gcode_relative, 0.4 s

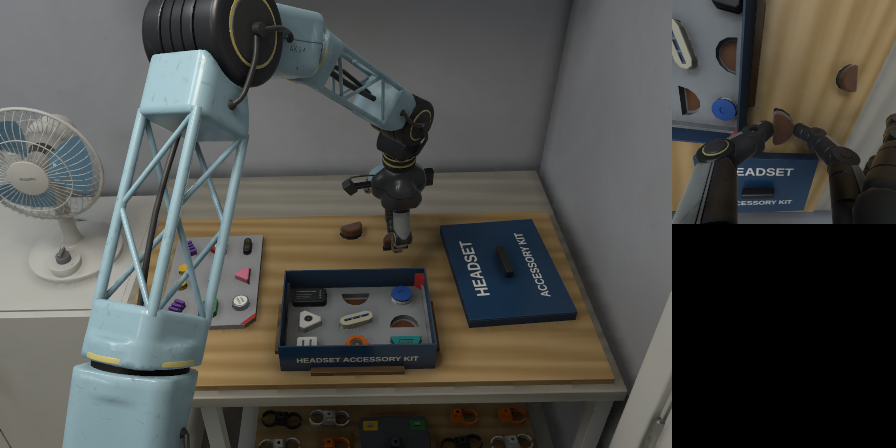R 656 -459 112, 9 -1 -100, 99 -8 9, 24, tips 0 -26 177, 30 126 155, 0 22 179, -30 126 156. Base. Camera -302 -151 943, 77 -15 -63, -22 -98 -3

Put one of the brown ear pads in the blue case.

G91 G1 X-102.6 Y16.3 Z-2.0 A0.6 B1.0 C-5.2 S9.7
